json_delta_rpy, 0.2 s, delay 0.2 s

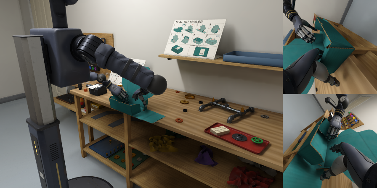R 511 -111 858, 38 12 -91, 13 97 19, 94, tips 15 -7 124, 21 101 126, 4 101 125, -13 107 121, -28 102 104. L 525 116 819, 56 2 -83, 0 100 3, 96, tips 15 7 124, 21 -104 125, 4 -112 124, -12 -102 121, -28 -101 104. Base. Camera -461 -1004 1381, 70 64 -33, 67 -74 -1

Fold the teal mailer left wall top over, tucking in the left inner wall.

{"right": {"position": {"x": -3.6, "y": -2.1, "z": 10.9}, "rotation": {"roll": 0.9, "pitch": 4.9, "yaw": -6.4}, "ring": {"ring_x": 0.0, "ring_y": -3.1, "ring_z": 0.0}, "little": {"little_x": 0.5, "little_y": -1.5, "little_z": 0.5}}, "left": {"position": {"x": -0.8, "y": 0.0, "z": 0.5}, "rotation": {"roll": 0.6, "pitch": 2.2, "yaw": 1.3}, "grip": 0.96}}
